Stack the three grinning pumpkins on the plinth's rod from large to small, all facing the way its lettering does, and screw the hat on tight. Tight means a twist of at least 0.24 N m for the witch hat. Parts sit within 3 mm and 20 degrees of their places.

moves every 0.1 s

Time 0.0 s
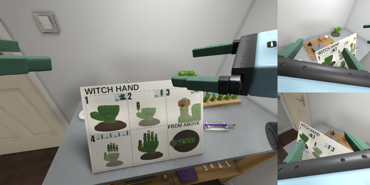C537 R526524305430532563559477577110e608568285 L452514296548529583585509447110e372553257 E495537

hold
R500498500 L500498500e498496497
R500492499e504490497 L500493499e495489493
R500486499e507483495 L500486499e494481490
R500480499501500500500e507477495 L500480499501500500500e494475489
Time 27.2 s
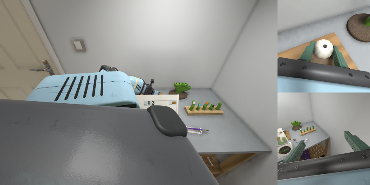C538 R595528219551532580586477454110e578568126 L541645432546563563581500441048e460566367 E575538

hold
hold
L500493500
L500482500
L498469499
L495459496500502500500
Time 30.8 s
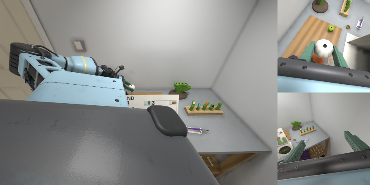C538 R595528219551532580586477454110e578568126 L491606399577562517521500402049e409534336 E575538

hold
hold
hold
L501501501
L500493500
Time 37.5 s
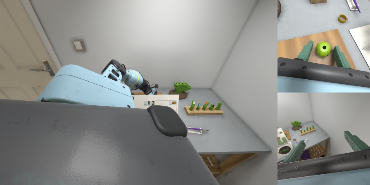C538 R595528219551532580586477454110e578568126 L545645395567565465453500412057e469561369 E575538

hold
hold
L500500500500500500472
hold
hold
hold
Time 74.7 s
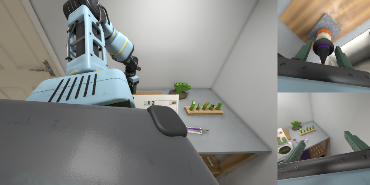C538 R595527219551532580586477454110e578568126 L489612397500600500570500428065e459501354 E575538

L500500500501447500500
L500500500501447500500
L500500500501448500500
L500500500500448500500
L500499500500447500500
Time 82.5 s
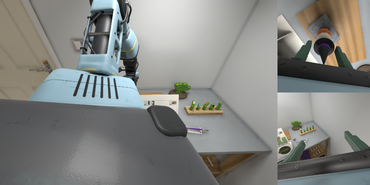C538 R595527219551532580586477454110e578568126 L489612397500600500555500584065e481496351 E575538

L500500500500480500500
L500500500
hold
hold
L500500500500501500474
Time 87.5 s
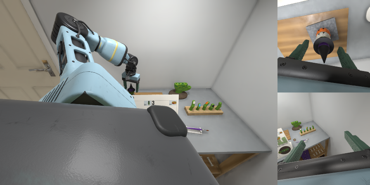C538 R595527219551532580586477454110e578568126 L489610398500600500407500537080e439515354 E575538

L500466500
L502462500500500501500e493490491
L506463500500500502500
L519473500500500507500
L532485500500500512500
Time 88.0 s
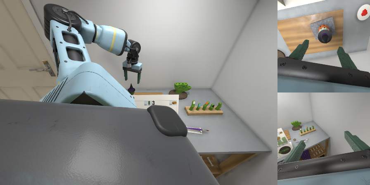C538 R595528219551532580586477454110e578568126 L493591398496600501408496538080e440511352 E575538

L540493499500500515500
L541496499501500515500
L534497499501500512500e536524522
L527497499501500510500e530524517
L522497499501500508500
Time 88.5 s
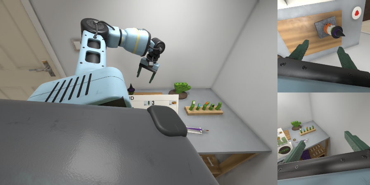C538 R595527219551532580586477454110e578568126 L512588397471596502412472538080e459520364 E575538

L516499499500500505500
L510499499500500502500
L504500499500500501500
L501500500
hold
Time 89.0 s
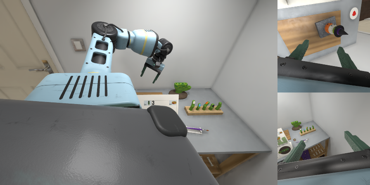C538 R595527219551532580586477454110e578568126 L516588396465594502413467537080e466522365 E575538

hold
hold
hold
hold
hold
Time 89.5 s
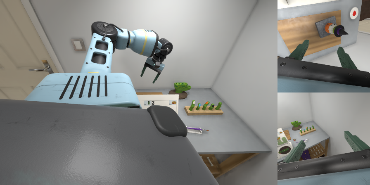C538 R595527219551532580586477454110e578568126 L516588396466594502413468538080e466522365 E575538

hold
hold
hold
hold
hold
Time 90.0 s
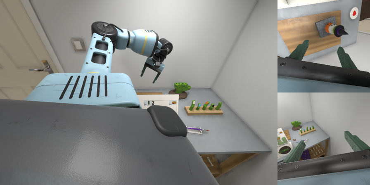C538 R595527219551532580586477454110e578568126 L516588396466594502413468538080e466522365 E575538

done
